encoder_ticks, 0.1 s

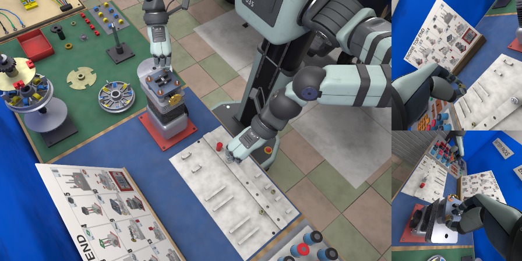R joints 137 27 46 118 20 -11 -57, 445 -29 267, -1 0 -100, 47 88 0, 10, tips 13 23 104, 13 55 105, 6 37 59, -8 34 55. L joints 142 68 38 131 56 19 -36, 444 291 211, 0 1 -100, -100 2 0, 3, tips 13 -29 104, 13 -49 105, 5 -38 52, -8 -36 47. Torso joints 825. Base. Camera 723 452 880, -31 -37 -88, -80 59 4
3604,2355,2575,3387,2275,1926,1402,10,13,23,104,13,55,105,6,37,59,-8,34,55,3659,2816,2483,3542,2681,2270,1640,3,13,-29,104,13,-49,105,5,-38,52,-8,-36,47,825,0,0,2048

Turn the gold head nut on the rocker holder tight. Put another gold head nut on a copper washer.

3557,2342,2561,3271,2206,1696,1124,11,13,24,104,12,56,105,6,37,60,-8,34,54,3658,2817,2483,3542,2680,2270,1639,0,15,-38,101,15,-40,101,5,-38,52,-8,-36,47,825,0,0,2048
